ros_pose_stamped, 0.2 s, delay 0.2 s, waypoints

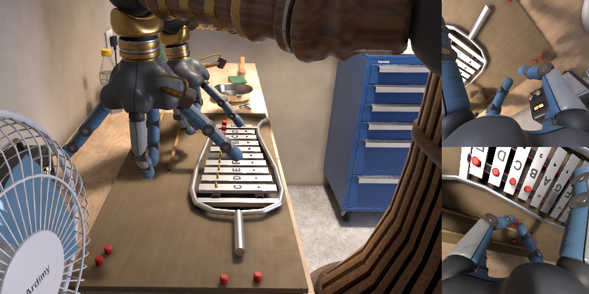R 622 -17 92, -16 7 -98, 37 93 1, 10, tips 0 -13 179, 133 0 168, 0 16 179, -132 0 168. L 663 346 180, 0 -1 -100, 0 100 -1, 23, tips 0 21 179, 146 0 157, 0 -21 179, -143 0 160. Base. Camera 534 932 499, 1 -90 -44, -100 -1 0
right_pose: {position: {x: 0.6215, y: -0.0168, z: 0.0923}, orientation: {x: -0.186, y: -0.978, z: -0.019, w: 0.086}}
right_gripper: {position: 0.0098}
right_thumb: {thumb_x: 0.0000, thumb_y: -0.0135, thumb_z: 0.1792}
right_index: {index_x: 0.1328, index_y: 0.0000, index_z: 0.1678}
right_middle: {middle_x: -0.0001, middle_y: 0.0159, middle_z: 0.1795}
right_ring: {ring_x: -0.1324, ring_y: -0.0001, ring_z: 0.1678}
left_pose: {position: {x: 0.6627, y: 0.3455, z: 0.1796}, orientation: {x: 0.001, y: 1.000, z: -0.003, w: 0.001}}
left_gripper: {position: 0.0226}
left_thumb: {thumb_x: 0.0000, thumb_y: 0.0212, thumb_z: 0.1787}
left_index: {index_x: 0.1464, index_y: 0.0000, index_z: 0.1572}
left_middle: {middle_x: 0.0002, middle_y: -0.0209, middle_z: 0.1790}
left_ring: {ring_x: -0.1433, ring_y: 0.0000, ring_z: 0.1600}
base: {forward: 0.0000, left: 0.0000, turn_left: 0.000}

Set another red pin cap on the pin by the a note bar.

right_pose: {position: {x: 0.5631, y: 0.0118, z: 0.0916}, orientation: {x: -0.306, y: -0.947, z: -0.028, w: 0.089}}
right_gripper: {position: 0.0000}
right_thumb: {thumb_x: 0.0000, thumb_y: -0.0093, thumb_z: 0.1771}
right_index: {index_x: 0.1329, index_y: 0.0000, index_z: 0.1677}
right_middle: {middle_x: -0.0002, middle_y: 0.0092, middle_z: 0.1763}
right_ring: {ring_x: -0.1320, ring_y: 0.0000, ring_z: 0.1681}
left_pose: {position: {x: 0.6633, y: 0.3448, z: 0.1793}, orientation: {x: 0.001, y: 1.000, z: -0.002, w: 0.001}}
left_gripper: {position: 0.0228}
left_thumb: {thumb_x: 0.0000, thumb_y: 0.0217, thumb_z: 0.1791}
left_index: {index_x: 0.1471, index_y: 0.0000, index_z: 0.1572}
left_middle: {middle_x: 0.0002, middle_y: -0.0214, middle_z: 0.1786}
left_ring: {ring_x: -0.1462, ring_y: 0.0000, ring_z: 0.1576}
